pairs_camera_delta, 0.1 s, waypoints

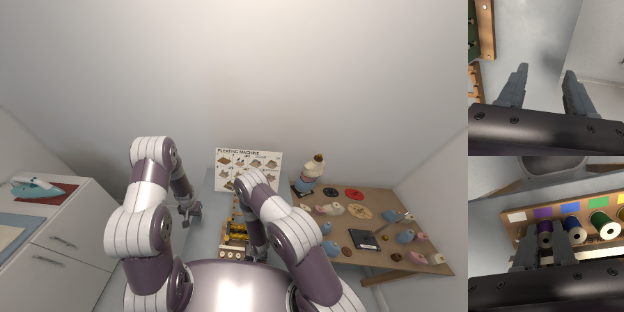R 95 491 749, 0 72 70, -99 -7 7, 21. L -197 303 766, 0 72 69, -99 -7 7, 50. Base. Camera 919, 0 -72 -69

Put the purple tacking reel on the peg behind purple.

R: position x=+1 y=+0 z=+0 rotation rx=+0.3 ry=-0.2 rz=-0.2 grip=+3 | L: position x=+0 y=+0 z=+0 rotation rx=-0.2 ry=-0.2 rz=-0.1 | base forward=+0 left=+0 turn_left=+0.0
